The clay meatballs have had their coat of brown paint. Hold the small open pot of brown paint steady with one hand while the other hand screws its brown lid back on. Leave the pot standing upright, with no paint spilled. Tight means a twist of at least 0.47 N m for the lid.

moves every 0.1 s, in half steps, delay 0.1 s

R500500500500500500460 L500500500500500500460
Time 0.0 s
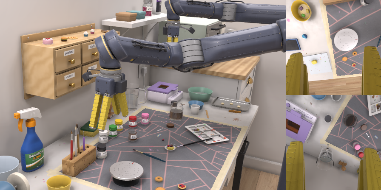C519 R539592677500600500498500400110e613539721 L479609504500600500545500589110e543565560

R493504501501500504460 L515504484491498492460
R484510502506500511460 L539512460477494480460
R469520503511500523500 L567512429457490466460
R452526506519500535500 L593502400437486455460
R435530509526500548460 L601476392423482450460
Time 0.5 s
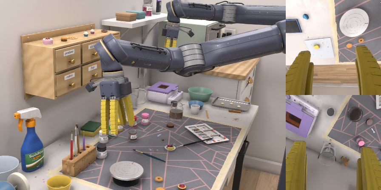C519 R534595677489599506498506400096e613541721 L490611493518596479542512590081e545569560

R422528511532500559460 L597448396416482451472
R419518508533500566500 L583418416413482454500
R426502503534500568500 L570394437411482460500
R439482496536498569500 L553374463406484464500
R450468490537498570500 L542362488405486468500
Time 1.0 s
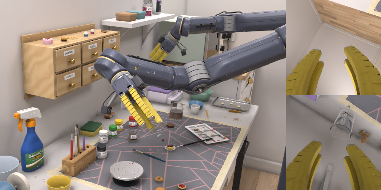C519 R515599679441574531488530405051e613554720 L512592472556543429542559569047e551584556

R467458485536498569500 L528356520404490472500
R483450478534500568500 L517354551402492477500
R501442470534500568500e500544480 L509360582402492482500
R517436460536498569500e500540477 L504370605404494487500
R535432453536498569500e500544475 L502388626407496489500
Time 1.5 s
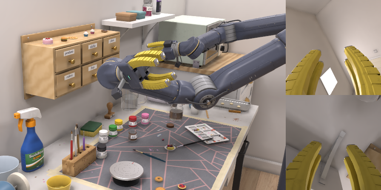C519 R510584673411508546462544419051e614567714 L518552486564460434554584501047e559598550

R553432443535500570500e501548470 L503406640409498492500
R573438437535500570500e501550467 L504426653411498496500
R589444427534500568500e503550466 L510444661414498499500
R605454421536500566500e504550465 L515466667417498502500
R622462416536500569500e505548463 L520486671418498506500
